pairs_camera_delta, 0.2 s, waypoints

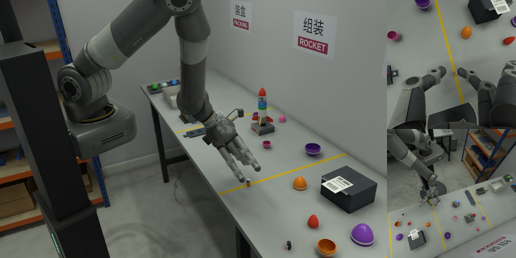R 176 97 1166, 65 68 34, 5 41 -91, 25, tips 0 -25 176, 30 122 160, 0 24 178, -30 123 158. Camera 742, -10 -88 -46

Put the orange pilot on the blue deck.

position x=+7 y=+34 z=-8 rotation rx=-0.2 ry=+3.4 rz=+0.9 grip=+1 thumb thumb_x=+0 thumb_y=-1 thumb_z=+0 index index_x=+0 index_y=+4 index_z=-4 middle middle_x=+0 middle_y=+0 middle_z=+0 ring ring_x=+0 ring_y=+2 ring_z=-2
